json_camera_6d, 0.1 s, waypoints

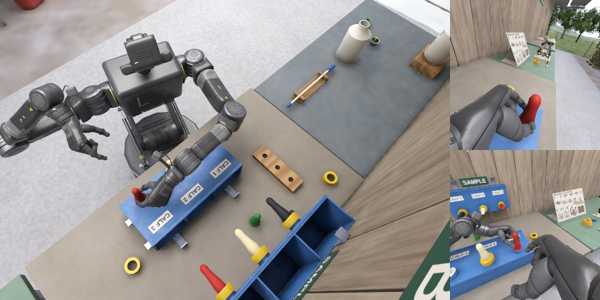R -404 -14 970, 61 31 73, 8 89 -44, 49, tips 15 2 124, 15 90 125, 7 43 74, -10 40 66, -21 39 60. L -295 162 1011, -76 19 62, 14 -89 44, 15, tips 17 -25 125, 16 -67 125, 7 -45 63, -10 -43 56, -22 -42 51. Base. Camera 1150, 4 -45 -89
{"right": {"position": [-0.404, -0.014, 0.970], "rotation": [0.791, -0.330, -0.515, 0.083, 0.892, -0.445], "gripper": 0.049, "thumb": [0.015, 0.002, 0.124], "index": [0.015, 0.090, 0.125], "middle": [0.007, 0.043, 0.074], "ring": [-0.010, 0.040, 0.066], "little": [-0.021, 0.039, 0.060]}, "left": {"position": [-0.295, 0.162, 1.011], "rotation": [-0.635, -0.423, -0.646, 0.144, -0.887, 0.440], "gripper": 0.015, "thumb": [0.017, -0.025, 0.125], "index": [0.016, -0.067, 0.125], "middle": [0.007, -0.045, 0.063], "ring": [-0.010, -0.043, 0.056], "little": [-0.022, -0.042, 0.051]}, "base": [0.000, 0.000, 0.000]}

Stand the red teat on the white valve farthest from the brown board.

{"right": {"position": [-0.402, 0.009, 0.970], "rotation": [0.793, -0.328, -0.513, 0.081, 0.892, -0.445], "gripper": 0.049, "thumb": [0.015, 0.002, 0.124], "index": [0.016, 0.091, 0.125], "middle": [0.007, 0.043, 0.074], "ring": [-0.010, 0.040, 0.065], "little": [-0.021, 0.040, 0.059]}, "left": {"position": [-0.296, 0.165, 1.016], "rotation": [-0.642, -0.418, -0.643, 0.144, -0.889, 0.434], "gripper": 0.015, "thumb": [0.017, -0.024, 0.125], "index": [0.016, -0.068, 0.125], "middle": [0.007, -0.044, 0.064], "ring": [-0.010, -0.042, 0.056], "little": [-0.021, -0.041, 0.052]}, "base": [0.000, 0.000, 0.000]}
